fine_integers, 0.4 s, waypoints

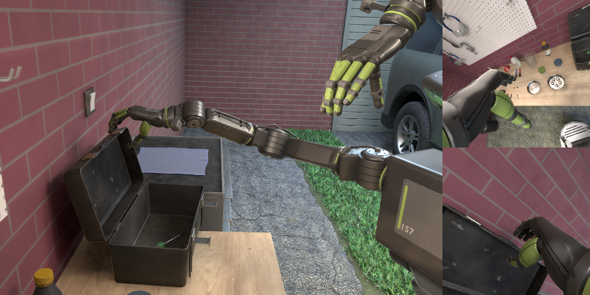R 643 -615 354, 59 -33 -74, 64 -37 67, 50, tips 15 14 124, 21 79 125, 4 79 125, -12 80 121, -28 81 110. L 361 -14 559, 0 0 -100, -100 0 0, 96, tips 15 12 123, 21 -106 124, 4 -106 125, -13 -107 122, -28 -104 102. Camera 868 496 701, -42 -85 -32, -90 43 3
64344,-61528,35447,21272,12359,4791,5005,1474,1422,12440,2143,7914,12532,445,7940,12504,-1222,7999,12143,-2804,8124,10970,36073,-1375,55947,22221,-22191,-37,9600,1501,1199,12308,2110,-10564,12424,397,-10618,12530,-1255,-10691,12154,-2815,-10436,10223

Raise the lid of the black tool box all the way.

57530,-57663,37233,21291,12387,4773,5024,1481,1431,12442,2146,7895,12530,449,7946,12500,-1226,7993,12147,-2796,8139,10968,36039,-1355,55959,22224,-22191,-39,9600,1501,1199,12308,2110,-10565,12424,397,-10618,12530,-1255,-10691,12154,-2815,-10436,10223
